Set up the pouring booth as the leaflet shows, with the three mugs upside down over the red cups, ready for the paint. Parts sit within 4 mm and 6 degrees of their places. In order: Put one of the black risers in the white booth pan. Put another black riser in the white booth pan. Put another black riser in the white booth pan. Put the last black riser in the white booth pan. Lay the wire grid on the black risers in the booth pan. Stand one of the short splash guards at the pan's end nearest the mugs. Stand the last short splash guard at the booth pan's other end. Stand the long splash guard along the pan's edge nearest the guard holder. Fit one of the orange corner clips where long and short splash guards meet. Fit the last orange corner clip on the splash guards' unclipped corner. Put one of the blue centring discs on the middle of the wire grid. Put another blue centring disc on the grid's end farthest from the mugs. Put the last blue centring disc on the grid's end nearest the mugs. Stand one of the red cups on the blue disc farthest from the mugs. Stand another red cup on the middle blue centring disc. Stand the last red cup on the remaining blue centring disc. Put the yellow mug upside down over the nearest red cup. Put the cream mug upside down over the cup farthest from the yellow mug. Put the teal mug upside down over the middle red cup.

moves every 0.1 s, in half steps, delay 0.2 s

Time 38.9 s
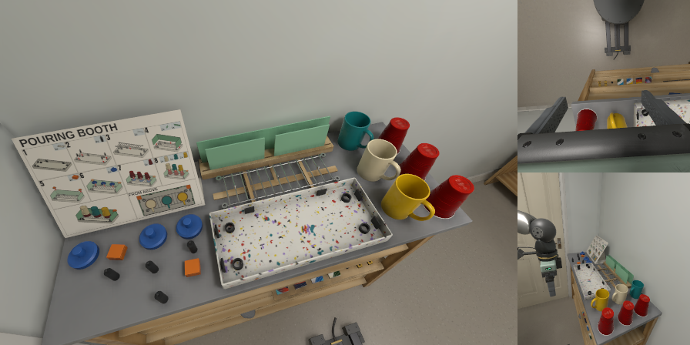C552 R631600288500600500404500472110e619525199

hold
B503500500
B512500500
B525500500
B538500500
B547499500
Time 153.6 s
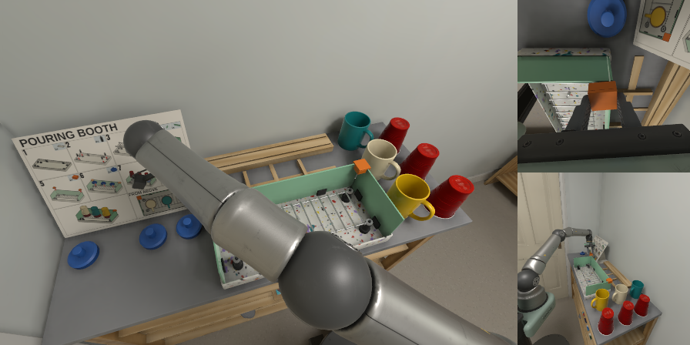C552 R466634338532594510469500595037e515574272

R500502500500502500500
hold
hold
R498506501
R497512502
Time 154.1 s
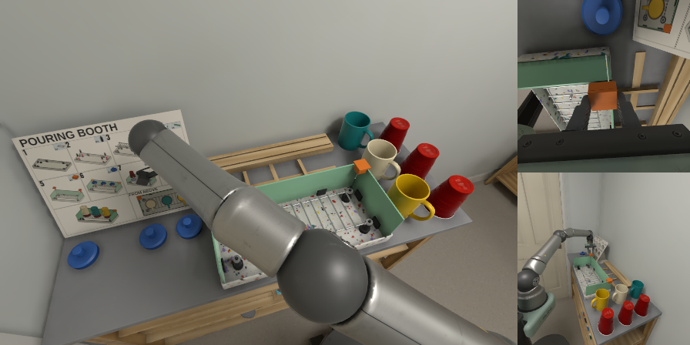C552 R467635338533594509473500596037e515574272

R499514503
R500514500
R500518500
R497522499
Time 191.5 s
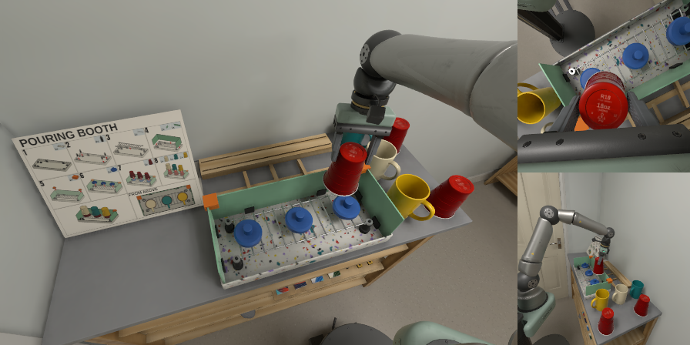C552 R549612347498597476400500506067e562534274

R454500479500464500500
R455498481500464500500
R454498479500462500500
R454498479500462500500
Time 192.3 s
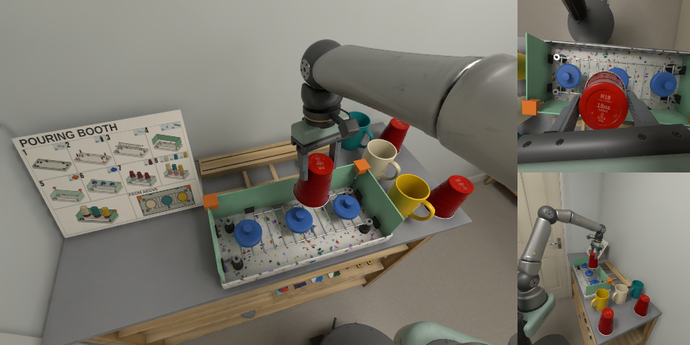C552 R528611338512597479413500450067e557535269

R452498480500462500500
R454500479500462500500
R455500481500462500500
R453500482500462500500
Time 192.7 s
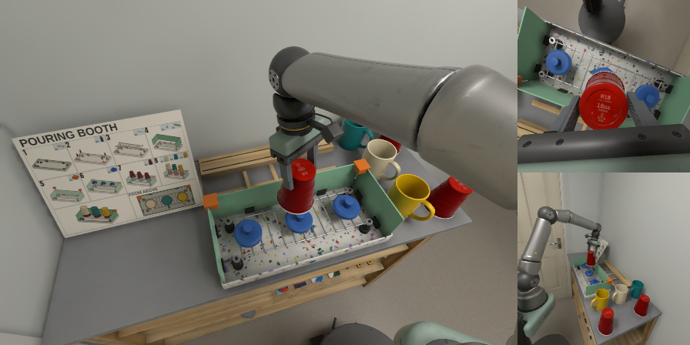C552 R518611333518597483431500428067e554535268

R453500482500462500500
R452500480500464500500
R453502482500464500500
R452508480500462500500
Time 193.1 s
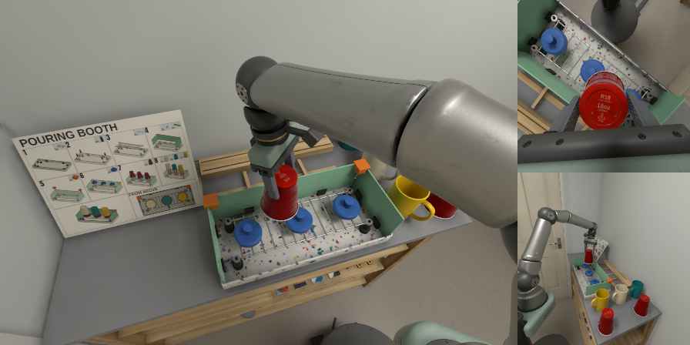C552 R508611329522597489455500411067e550537266

R453510482500462500500
R455514483500462500500
R457522484500462500500
R464528487500464500500
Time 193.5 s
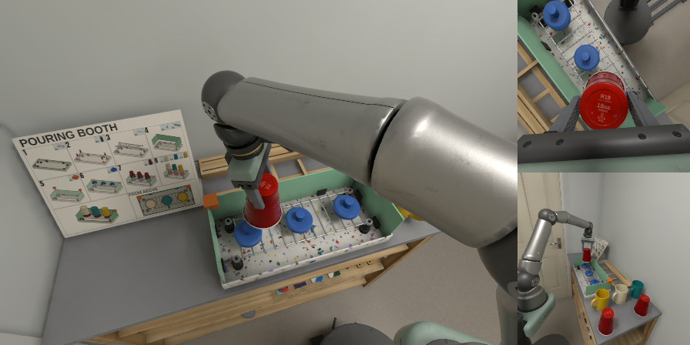C552 R497613325524597496482500402067e546539265

R473532491500468500500
R485530495501474502500
R492524498499482503500
R497512499500490500500
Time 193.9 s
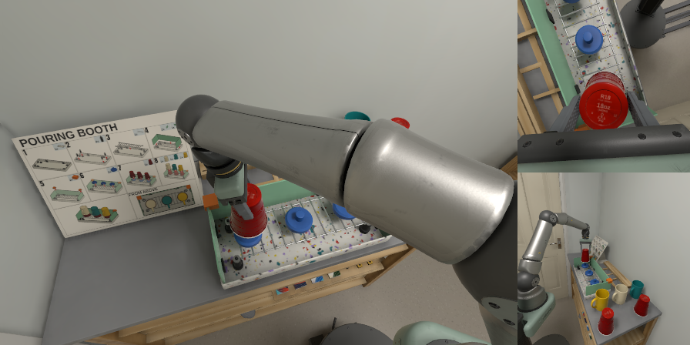C552 R490619322525597502508500400067e543541265

R500506500
R500500500500500500500
hold
R500502500
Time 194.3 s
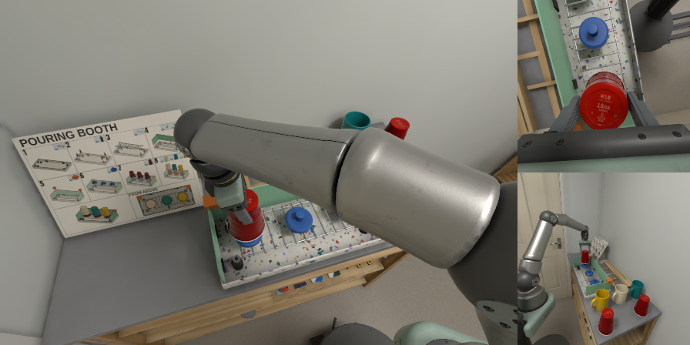C552 R490622322525597504515500401067e543541265

R502508499
R503512501
R501514502
R500516500
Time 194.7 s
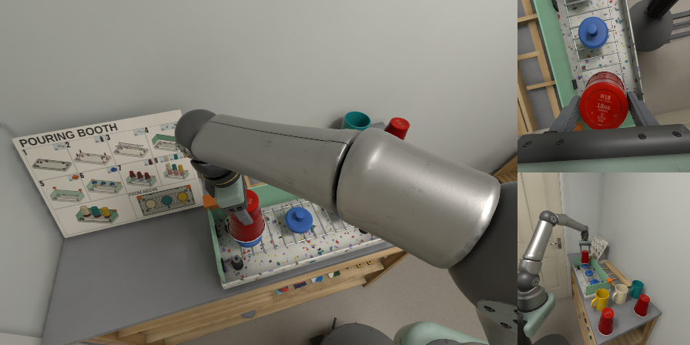C552 R490623322524597504515500401067e543541265

R500516500
R500516500
R500514500
R500514500
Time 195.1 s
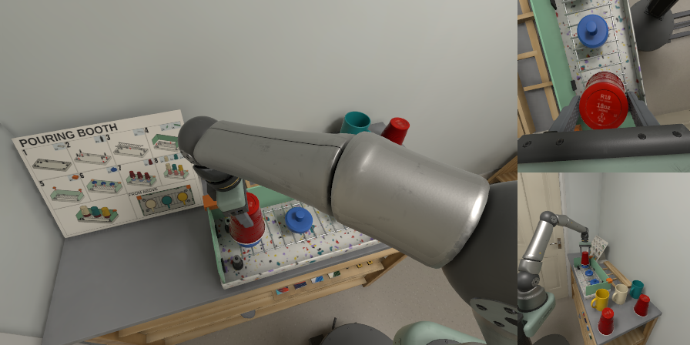C552 R490626322525597503515500401067e542542265

R500516500
R500518500
R500520500
R500522500
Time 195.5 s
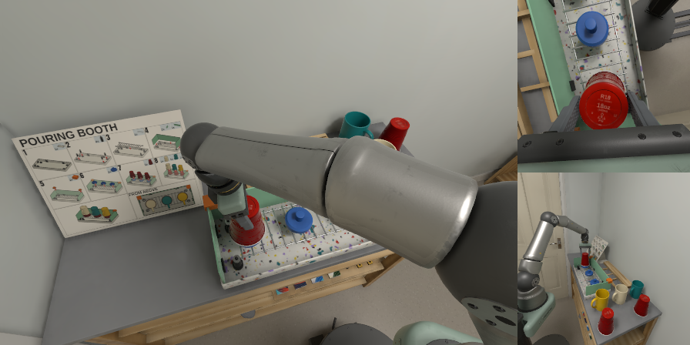C552 R490629322525597503515500401067e541542266

R500520500
R500514500
R500508500
hold
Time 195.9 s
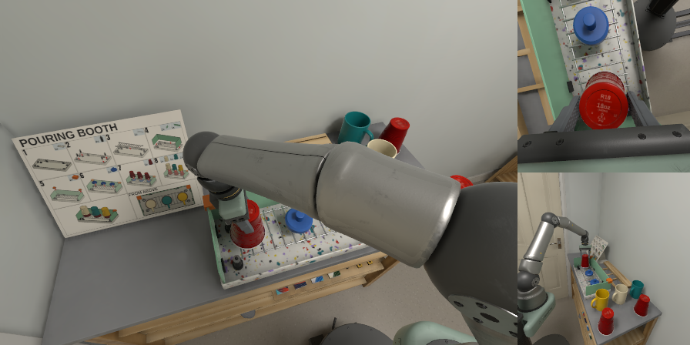C552 R490634322525597504515500401067e540543266

hold
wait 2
R500500500500500500513
hold
hold
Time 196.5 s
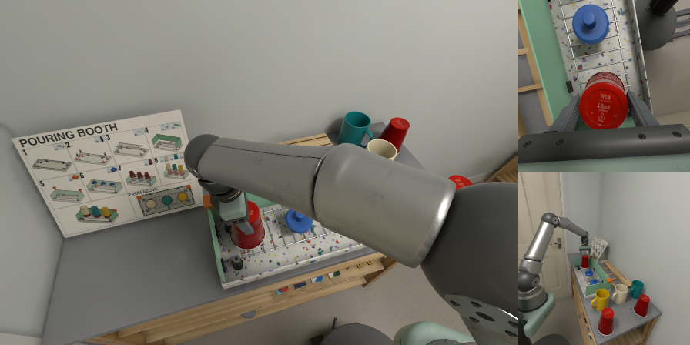C552 R490635322524597504515500401067e540543266

hold
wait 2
R497474499
R500450500
R529452506
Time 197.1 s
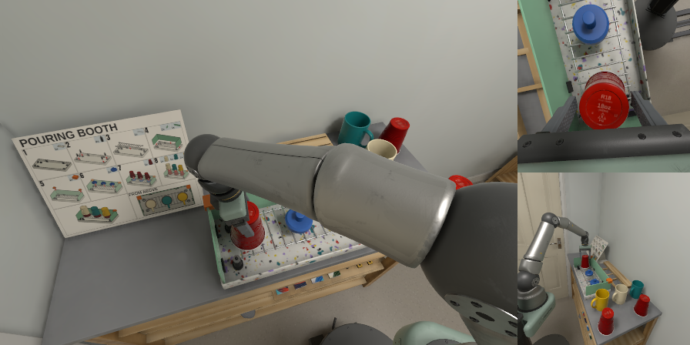C552 R490634322525597503515500401080e540543266

R565470514
R590486520498502501500
R599500519499502503500
R604506520500502504500
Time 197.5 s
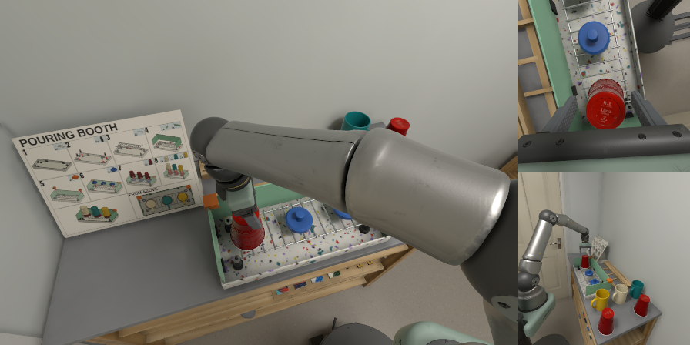C552 R499625324524597503515500401080e550537265

R603506519500504504500
R602508522499504506500
R602508522499502506500
R601506520500502504500
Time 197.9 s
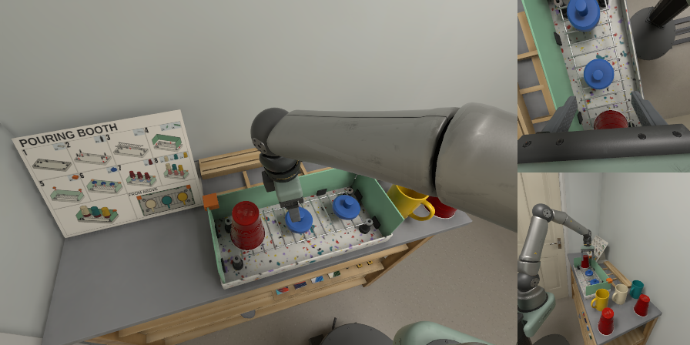C552 R522627329521598503512500401080e563530263

R601506520499504503500
R601508520498504504500
R602508522499502506500
R602506522500502504500
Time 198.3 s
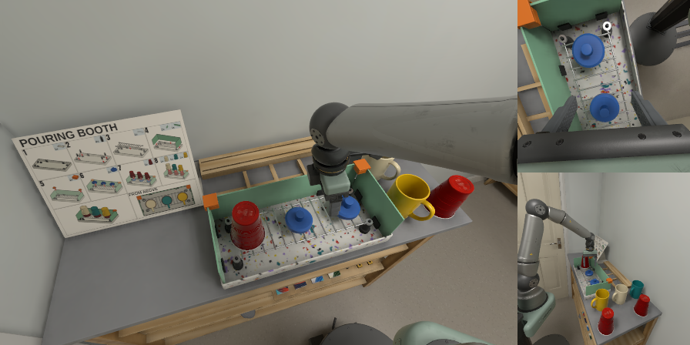C552 R544628333517598501510500401080e574527262

R602508522500502504503
R601508520500502504500
R601508520500504504500
R602506522500504504500
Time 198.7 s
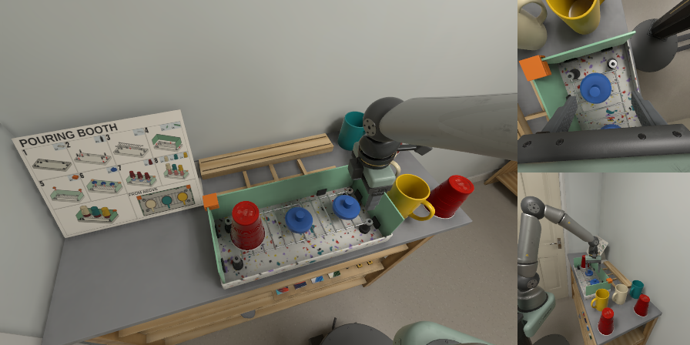C552 R567630338513599501509500400083e581526262

R604506520499502506500
R603508519499502506500
R602508522500504504500
R602508522500504504500e504510533
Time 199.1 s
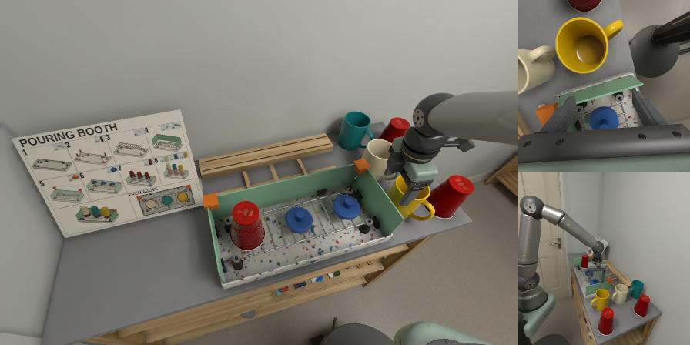C552 R590631342509600500506499400083e585526265

R602506522500502504500
R602508522500502504500
R602508522500504504500
R596508519500502504500
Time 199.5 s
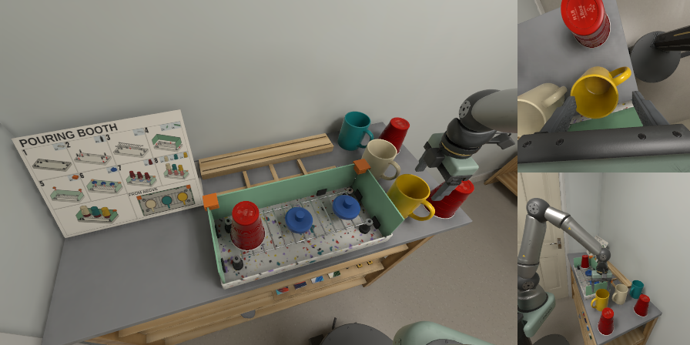C552 R612633347505600500504499400083e587529274

R586506518500502504500
R570504515
R551504511501502502500
R526502505
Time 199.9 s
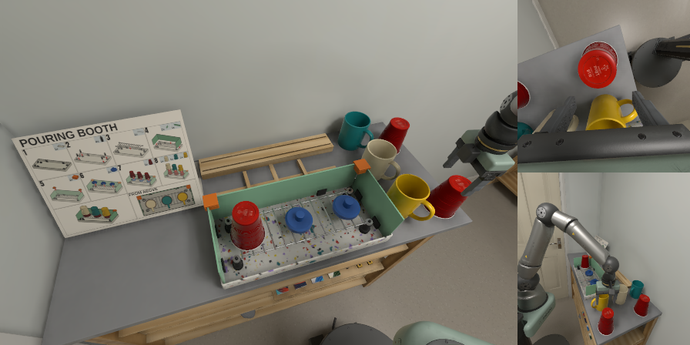C552 R633635351501600500502500400083e591533284

hold
R500500500
hold
hold
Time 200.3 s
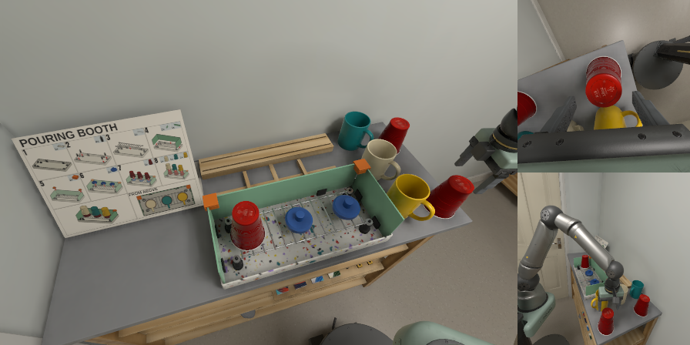C552 R638635352500600500502500400083e593534286

hold
R500524500
R502548499
R502552499
R499544498
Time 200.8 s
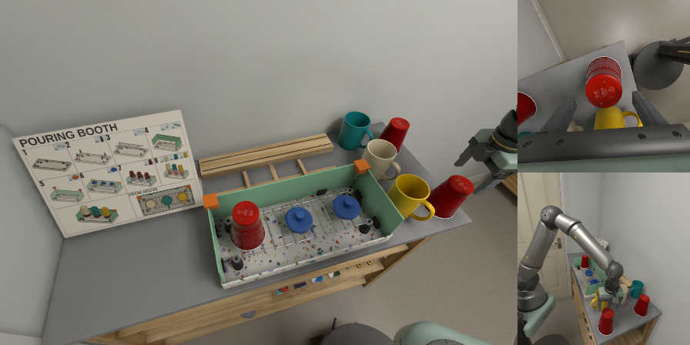C552 R638639352500600500502500400083e593535289

R500534500
R500526500
R500514500
R500504500
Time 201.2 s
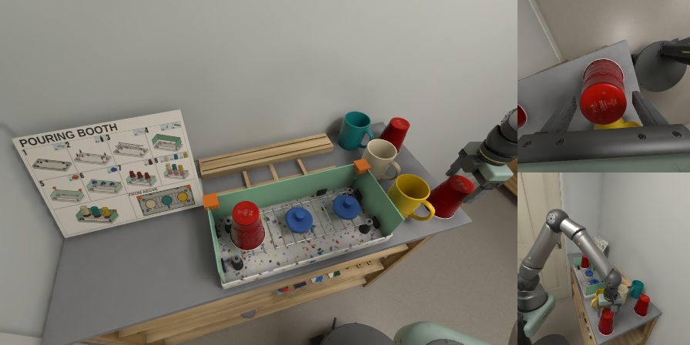C552 R638648352500600500502500400083e594537293

hold
R500500500500500500483
hold
hold
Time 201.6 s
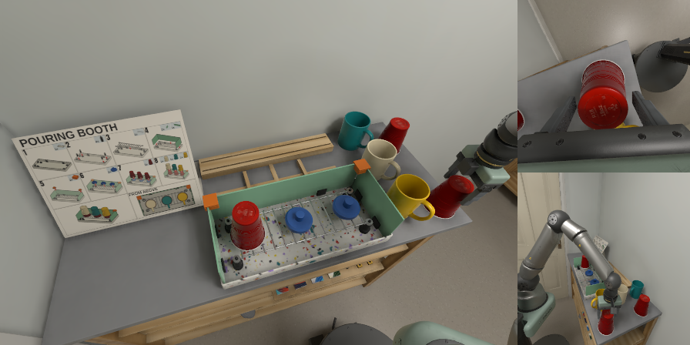C552 R638649352500600500502500400078e594537293

hold
hold
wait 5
R500476500
R500446500
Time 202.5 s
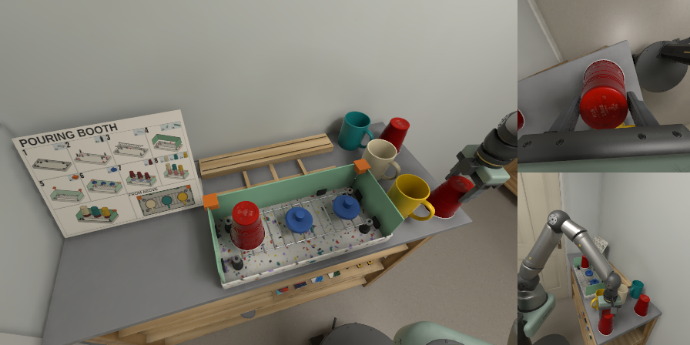C552 R638649352500600500502500400067e594537293

R500422500
R500408500
R492400498e491476454
R477402498
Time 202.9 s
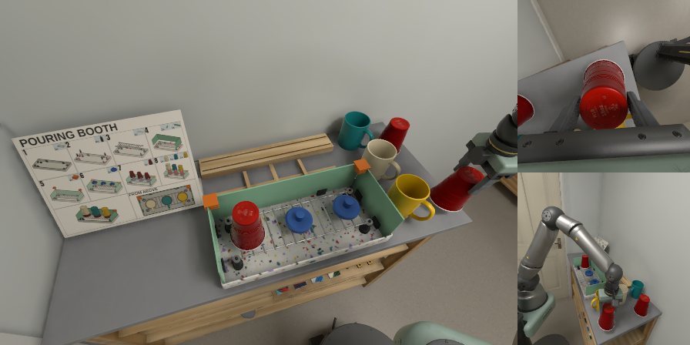C552 R638633352500600500502500400067e593533285

R448422492
R423446486
R405468483
R398484483
